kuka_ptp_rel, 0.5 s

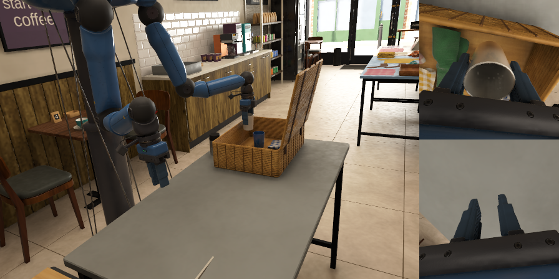R joints 39 -12 125 3 -105 -98, 316 -395 1011, 13 -5 -99, -85 50 -14, 29. L joints 31 13 85 0 -98 -46, 458 439 943, 0 0 -100, 26 97 0, 59. Torso joints 841. Base. Camera 714 -1187 1451, -26 90 -34, 96 25 -7

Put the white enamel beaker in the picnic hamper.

R: PTP_REL {A1 -0.05, A2 -0.04, A3 0.05, A4 -0.02, A5 0.00, A6 0.04}
L: PTP_REL {A1 0.08, A2 0.93, A3 -12.05, A4 0.05, A5 10.97, A6 -0.05}
L: GRIP(56.6)
